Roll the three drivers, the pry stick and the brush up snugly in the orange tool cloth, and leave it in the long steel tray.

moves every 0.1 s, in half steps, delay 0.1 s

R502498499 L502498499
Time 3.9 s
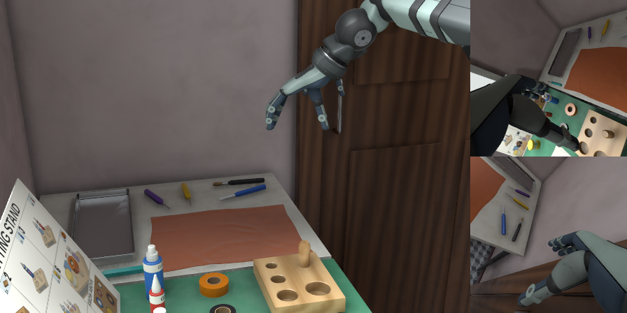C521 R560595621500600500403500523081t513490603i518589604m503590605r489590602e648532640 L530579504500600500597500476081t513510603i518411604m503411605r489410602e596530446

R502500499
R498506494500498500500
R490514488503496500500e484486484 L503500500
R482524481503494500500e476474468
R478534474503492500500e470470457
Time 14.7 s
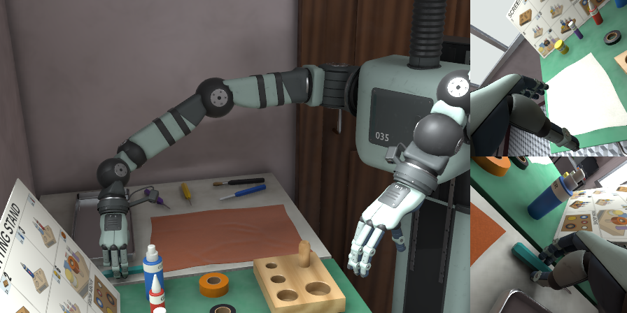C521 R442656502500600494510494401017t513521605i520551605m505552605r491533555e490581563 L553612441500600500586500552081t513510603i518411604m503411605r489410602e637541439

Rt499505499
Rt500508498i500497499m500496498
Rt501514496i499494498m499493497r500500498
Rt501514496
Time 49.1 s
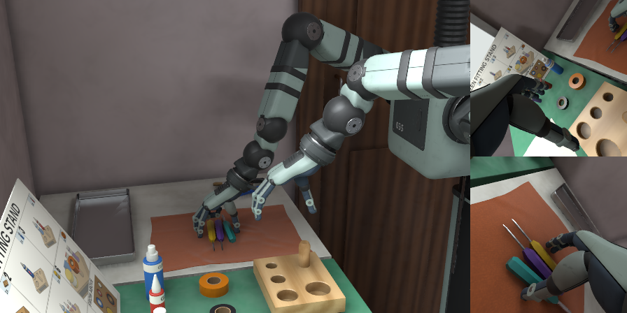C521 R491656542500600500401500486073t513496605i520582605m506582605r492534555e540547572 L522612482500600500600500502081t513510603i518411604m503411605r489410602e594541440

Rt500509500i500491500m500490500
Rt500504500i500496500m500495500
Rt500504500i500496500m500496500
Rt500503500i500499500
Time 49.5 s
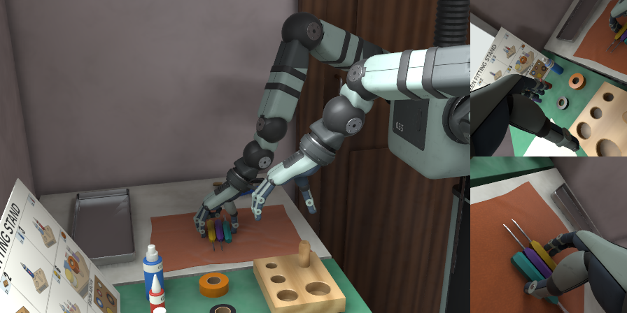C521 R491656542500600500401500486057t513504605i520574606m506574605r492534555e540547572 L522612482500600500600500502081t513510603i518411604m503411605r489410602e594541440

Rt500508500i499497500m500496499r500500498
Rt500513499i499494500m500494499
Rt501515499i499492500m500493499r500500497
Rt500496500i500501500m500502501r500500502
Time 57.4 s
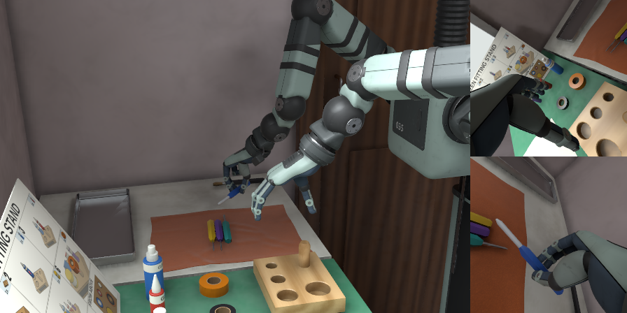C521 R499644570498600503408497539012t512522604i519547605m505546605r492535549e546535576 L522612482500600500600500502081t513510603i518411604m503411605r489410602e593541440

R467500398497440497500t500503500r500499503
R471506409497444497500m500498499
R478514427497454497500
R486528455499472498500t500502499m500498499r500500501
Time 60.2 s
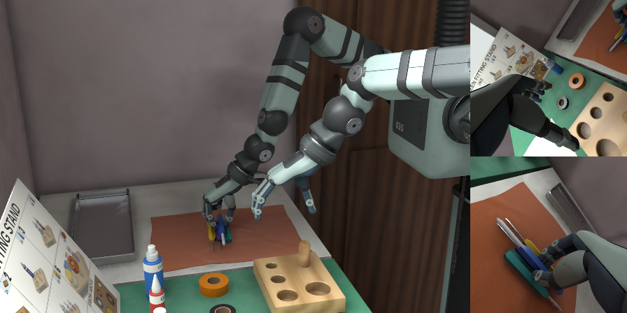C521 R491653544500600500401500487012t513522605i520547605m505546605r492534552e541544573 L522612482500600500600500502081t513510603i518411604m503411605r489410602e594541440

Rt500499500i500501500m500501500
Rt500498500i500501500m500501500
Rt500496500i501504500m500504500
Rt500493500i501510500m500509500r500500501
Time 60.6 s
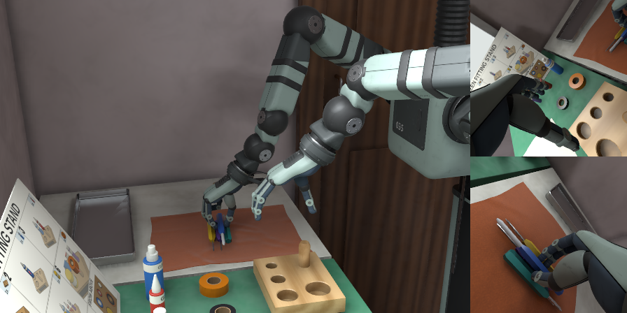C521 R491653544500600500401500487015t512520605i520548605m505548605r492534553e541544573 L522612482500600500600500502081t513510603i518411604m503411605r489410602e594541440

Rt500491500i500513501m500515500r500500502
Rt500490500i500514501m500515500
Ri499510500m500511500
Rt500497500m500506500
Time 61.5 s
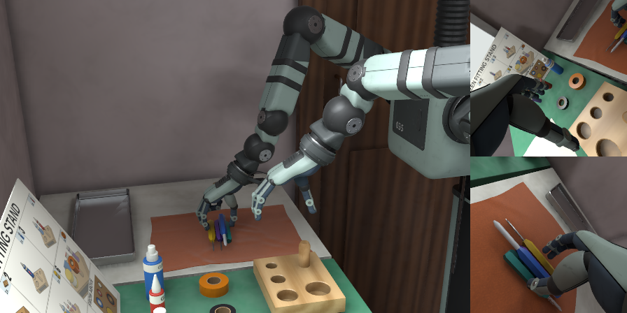C521 R491653544500600500401500487045t512510605i520568606m505568605r492534555e541544573 L522612482500600500600500502081t513510603i518411604m503411605r489410602e594541440

R504464507
R504446517500506500500
R507448543498524501500
R512466573500544503500
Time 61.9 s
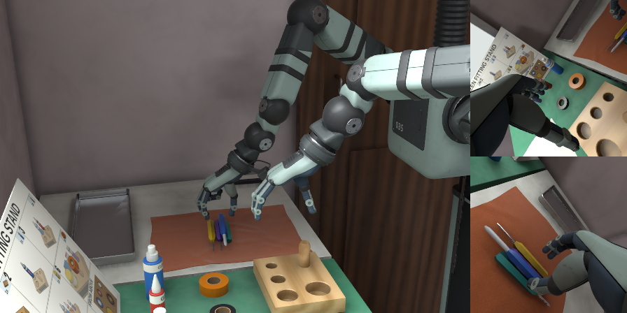C521 R492644548500600500400500494045t512510605i520568606m505568605r492534555e545537576 L522612482500600500600500502081t513510603i518411604m503411605r489410602e594541440

R513484593501556502500
R513496603501562502500
R516502607503562503500
R517502608503562503500
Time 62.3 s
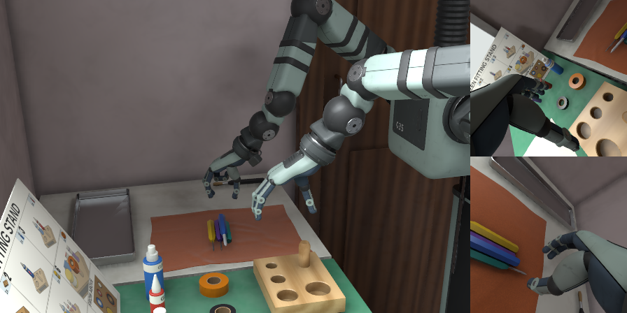C521 R494642568498600502406498535045t512510605i520568606m505568605r492534555e545535579 L522612482500600500600500502081t513510603i518411604m503411605r489410602e593541440

R517502608503562503500
R516502609501564502500
R514502608501562502500
R516500609503562503500
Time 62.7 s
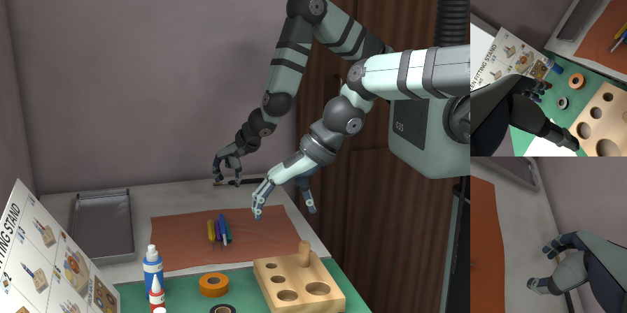C521 R497643590498600503431496573045t512510605i520568606m505568605r492534555e543536585 L522612482500600500600500502081t513510603i518411604m503411605r489410602e593541440

R514500608503562503500
R516502604503562503500
R513510593501560502500
R513520578501552502500
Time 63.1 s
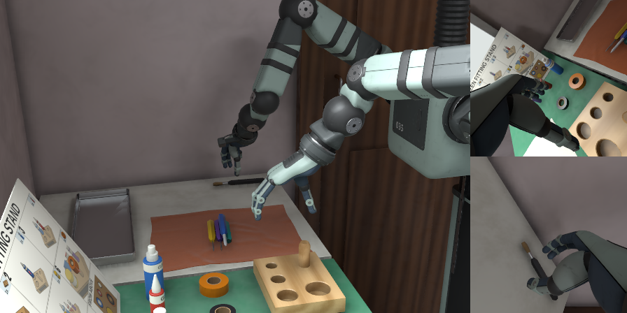C521 R499644612498600506469494595045t512510605i520568606m505568605r492534555e539538593 L522612483500600500600500502081t513510603i518411604m503411605r489410602e594541440

R508536553503530500500
R506542529
R503528510
R503508503
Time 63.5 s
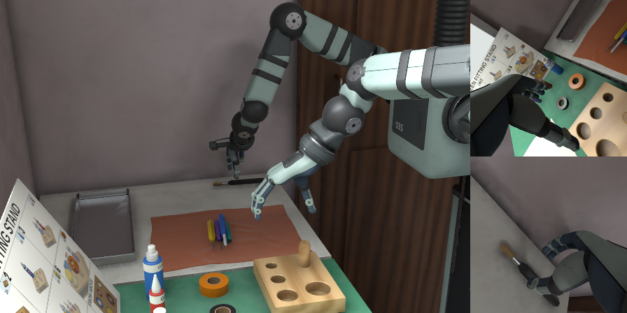C521 R500651619499600507482493598045t512510605i520568606m505568605r492534555e535545595 L522612483500600500600500502081t513510603i518411604m503411605r489410602e594541440

hold
hold
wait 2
R500500500
R502500499
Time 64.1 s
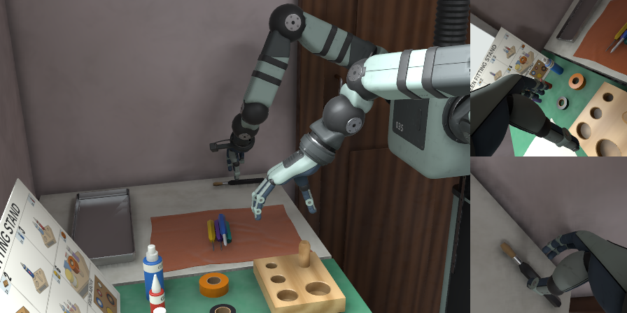C521 R500651619499600507482493598045t512510605i520568606m505568605r492534555e535545595 L522612483500600500600500502081t513510603i518411604m503411605r489410602e594541440

R502500499
hold
hold
R504500502498502501500m500499500
R518504500498504501500t500504500i500496500m500496500
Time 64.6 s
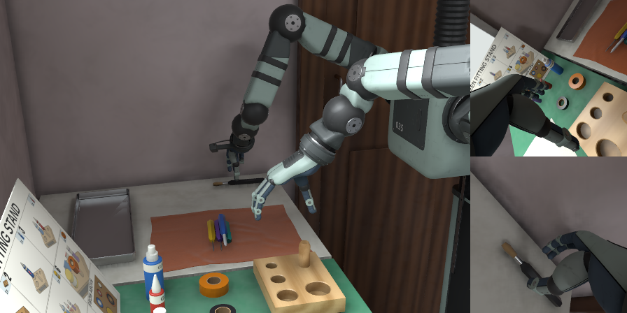C521 R500651619499600507482493598045t512510605i520568606m505567605r492534555e535545595 L522612483500600500600500502081t513510603i518411604m503411605r489410602e594541440

R534510500500504500500t500508500i500493500m500492500
R534518500500504500500t500510500i500490500m500490500
R524522501500504500500t500511500i500489500m500489500
R511526501t500511500i500494500m500494500
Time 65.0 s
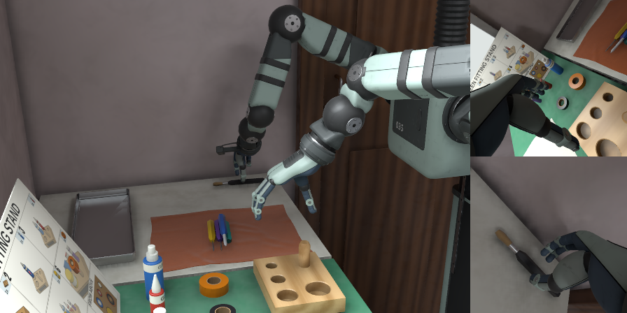C521 R505654619499600507485493599024t512520605i520558606m505557606r492534555e534546595 L522612483500600500600500502081t513510603i518411604m503411605r489410602e594541440

R506526501t500504500i500494500m500494500
R503516500t500504500i500496500
R504508502t501503499i499497499m500498499
R503508503t501508497i499495498m500495497r500500499
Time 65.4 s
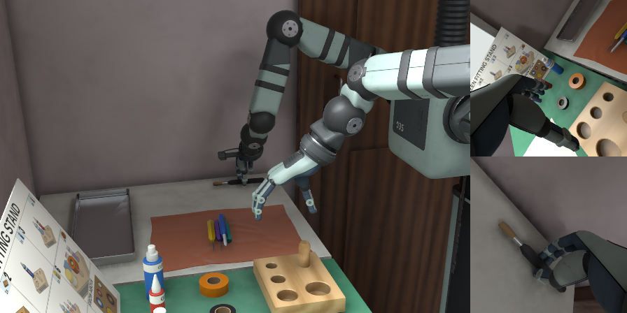C521 R506657618498600507486493599013t512527604i520552606m505552606r492534555e533549595 L522612482500600500600500502081t513510603i518411604m503411605r489410602e593541440

Rt501514495i499493497m499493496r500500498
Rt501515495i499493498m499493497
Rr500500498
Rt502515495r500500498
Ri499493498r500500498
Rr500500498
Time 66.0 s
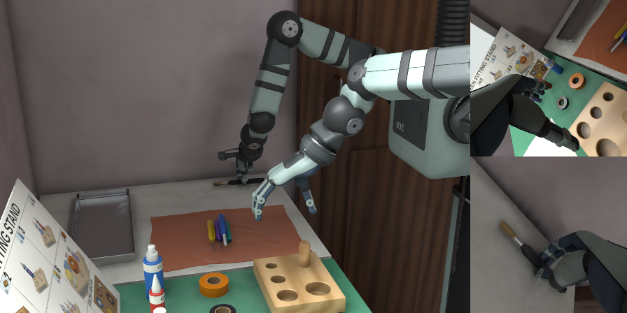C521 R506657618499600507486493599011t512528604i520551605m505551604r492534551e533549595 L522612482500600500600500502081t513510603i518411604m503411605r489410602e593541440

hold
Rr500500498
hold
R504502505
R503478503t501515495r500501498
R502450499499498498500
R495436478497488497500
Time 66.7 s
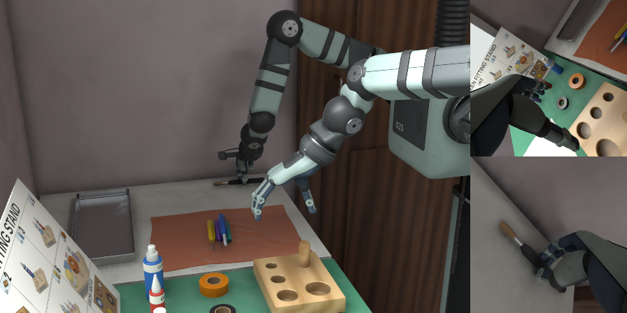C521 R506654619499600507486493599010t512528604i520551605m505551605r492535548e535545595 L522612483500600500600500502081t513510603i518411604m503411605r489410602e593541440

R491442455495474494500t501507498i499495499m500496499r500501500
R481462424492456491500t500504499i499497499m500497499r500500501
R473482402491442486500
R469496393489436483500i500497499r500499502
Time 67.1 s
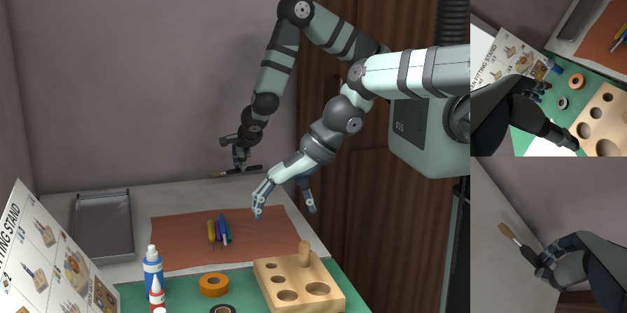C521 R503645607503600503463499593011t512528604i519551605m505551605r492535548e540537591 L522612483500600500600500502081t513510603i518411604m503411605r489410602e594541440

R469498391487436485500t501506499
R469498391487436485500r500500502
R469496391487436485500
R469496391487436485500
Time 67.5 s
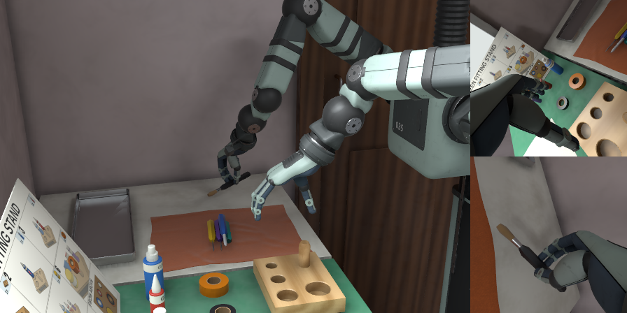C521 R497644584515599499426512566010t512528604i520551605m505551605r492535550e542536586 L522612483500600500600500502081t513510603i518411604m503411605r489410602e593541440

R470498389487436485500i499497499
R470500389487436485500t500506498
R469500391487436485500r500500499
R471500399486438486500
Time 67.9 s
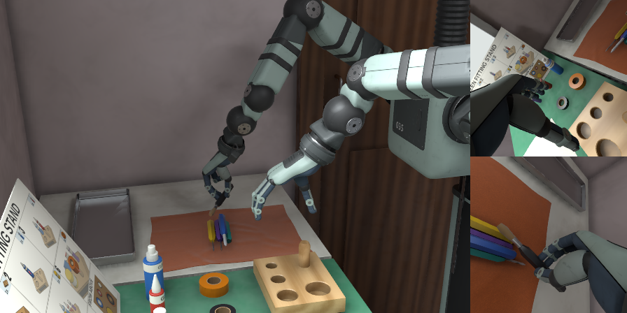C521 R491644560527596500407526526010t512528604i520551605m505551605r492535551e541539581 L522612482500600500600500502081t513510603i518411604m503411605r489410602e594541440

R476506408488440486500
R483522436492460491500r500500499
R491532464495482497500
R497524487497496500500
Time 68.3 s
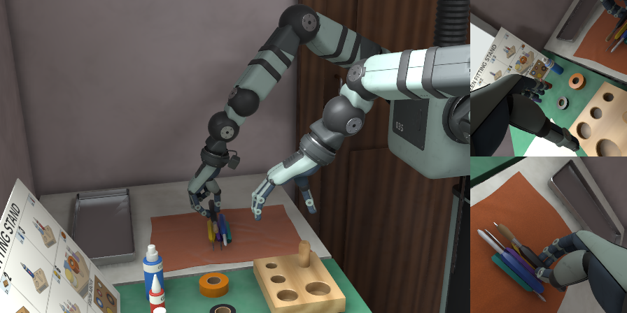C521 R487647544534594504407534491009t511529604i519551605m505551605r492535549e538547577 L522612482500600500600500502081t513510603i518411604m503411605r489410602e594541440

hold
hold
R503498503i500497499
hold
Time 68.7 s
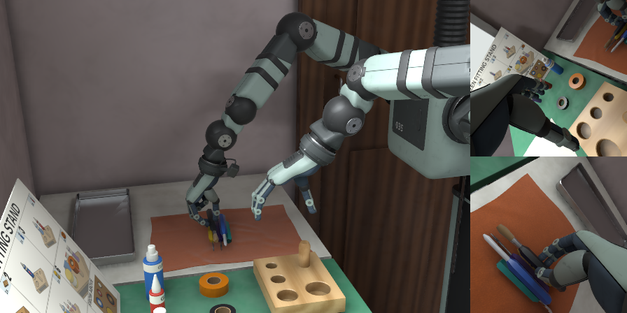C521 R487649542534594504407534490009t511529604i519550605m505551605r492535549e537548577 L522612482500600500600500502081t513510603i518411604m503411605r489410602e594541440

hold
hold
R501500504
hold
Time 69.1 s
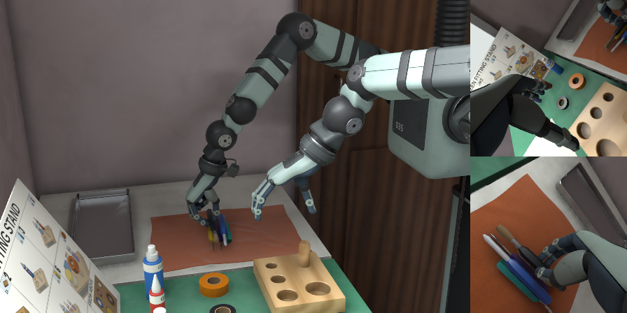C521 R486649542534594504407534490008t511529604i520550605m505551605r492535549e537548577 L522612482500600500600500502081t513510603i518411604m503411605r489410602e594541440

hold
hold
R505506503500504500500
R508514504500508500500m500497500
R507512502500508500500
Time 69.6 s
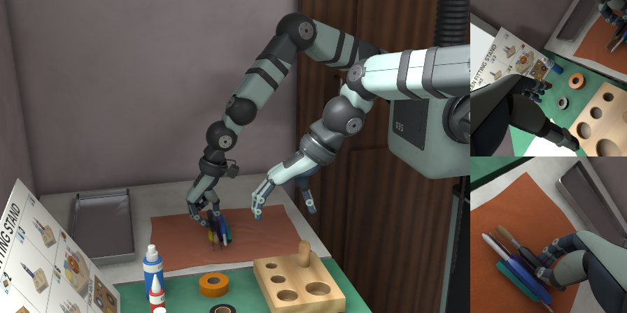C521 R487651543534594503406534492008t511530603i520550605m505550605r492535549e537548577 L522612482500600500600500502081t513510603i518411604m503411605r489410602e594541440

hold
Rt501496502i500502501m501502501r500499505
Rt501494502
Rt502492502i500504501m500504500r500500505
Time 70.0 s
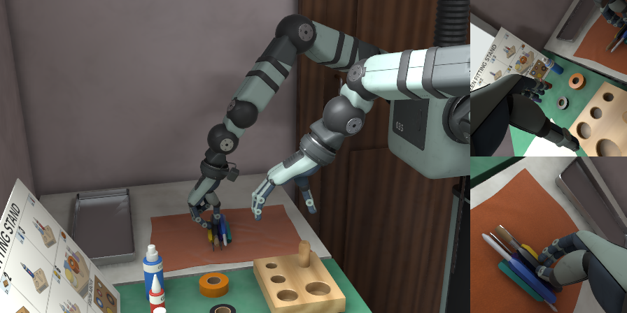C521 R487651543534594502406534494008t512529604i520550605m505550605r492534553e537549577 L522612482500600500600500502081t513510603i518411604m503411605r489410602e594541440

R503498503t501493501i500506501m500506500r500500503
R503494503t500494500i500507500m500507500
R501490502
R501488502
